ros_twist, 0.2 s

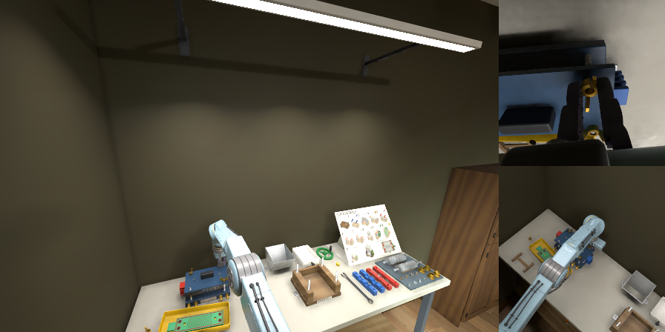R 779 94 101, 3 1 -100, 13 -99 0, 14. Base. Camera 30 158 773, 94 -27 -21, -28 -96 0

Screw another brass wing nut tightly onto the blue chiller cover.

twist: {linear: {x: 0.000, y: 0.000, z: -0.011}, angular: {x: 0.00, y: 0.00, z: 0.00}}
gripper: {position: 0.000}
cmd_vel: {linear: {x: 0.000, y: 0.000}, angular: {z: 0.00}}
